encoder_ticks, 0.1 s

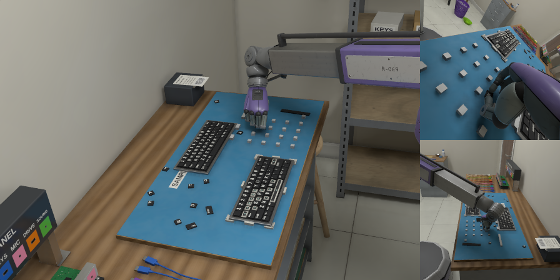R joints 51 75 250 26 -102 -136, 488 -441 18, 0 0 -100, 11 99 0, 0, tips 18 34 105, 19 59 104, 7 34 81, -9 30 74, -17 31 64. Torso joints 706. Base. Camera 570 942 872, 6 -84 -54, -100 -1 -8
2633,2904,250,2339,886,502,0,18,34,105,19,59,104,7,34,81,-9,30,74,-17,31,64,706,0,0,2048

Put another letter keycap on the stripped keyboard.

2633,2913,247,2340,877,507,0,18,38,102,20,54,101,7,33,77,-9,29,70,-16,31,61,706,0,0,2048
